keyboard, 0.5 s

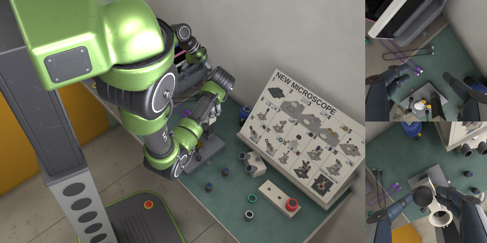R 104 1063 918, 2 100 1, 32 1 -95, 45, tips 0 -33 145, 12 28 146, -12 29 146. L 53 1096 1137, 0 100 0, 100 0 -9, 66, tips 0 42 145, 12 -41 147, -12 -41 147. Base. Camera 1991, 0 78 63, 100 0 0

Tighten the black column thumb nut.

R> d2 f1 s8 k1 z41 thumb 0 -17 1 index 0 16 0 middle 0 15 0
